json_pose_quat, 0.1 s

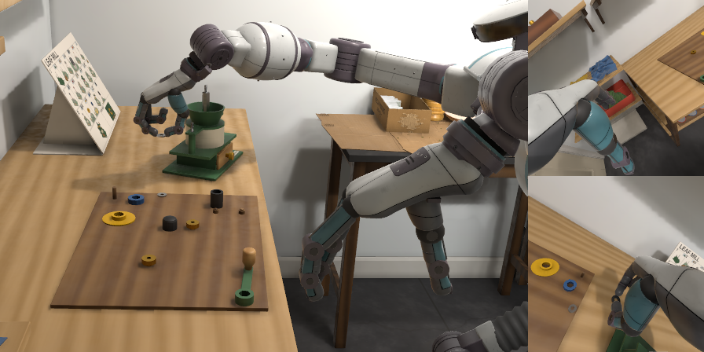R 885 -329 135, 1 0 -100, 100 -9 1, 5, tips 24 39 134, 27 74 136, 9 54 88. L 546 602 289, 0 0 -100, -100 0 0, 119, tips 21 13 152, 30 -130 154, 6 -130 154. Base. Camera 714 1248 665, -5 -93 -37, -100 4 5
{"right": {"position": [0.885, -0.329, 0.135], "rotation": [0.006, 0.737, 0.676, 0.003], "gripper": 0.005, "thumb": [0.024, 0.039, 0.134], "index": [0.027, 0.074, 0.136], "middle": [0.009, 0.054, 0.088]}, "left": {"position": [0.546, 0.602, 0.289], "rotation": [0.000, 0.707, -0.707, 0.001], "gripper": 0.119, "thumb": [0.021, 0.013, 0.152], "index": [0.030, -0.130, 0.154], "middle": [0.006, -0.130, 0.154]}, "base": [0.000, 0.000, 0.000]}

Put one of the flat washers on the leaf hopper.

{"right": {"position": [0.850, -0.373, 0.157], "rotation": [-0.002, 0.719, 0.695, -0.002], "gripper": 0.001, "thumb": [0.024, 0.041, 0.133], "index": [0.027, 0.071, 0.135], "middle": [0.009, 0.054, 0.089]}, "left": {"rotation": [0.000, 0.707, -0.707, 0.000]}}
